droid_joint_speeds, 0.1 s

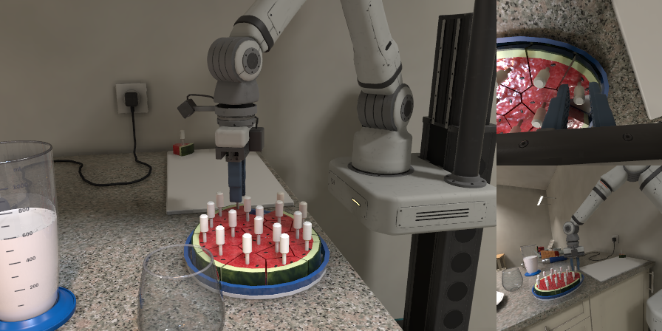R joints -36 26 104 0 50 56, 479 307 65, 0 0 -100, -34 -94 0, 22. Torso joints 466. Camera 581 1024 323, -16 -95 -28, -99 17 -1

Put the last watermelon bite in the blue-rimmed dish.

[0.18, -0.21, 0.01, 0.00, 0.22, -0.10, 0.80, -0.001]
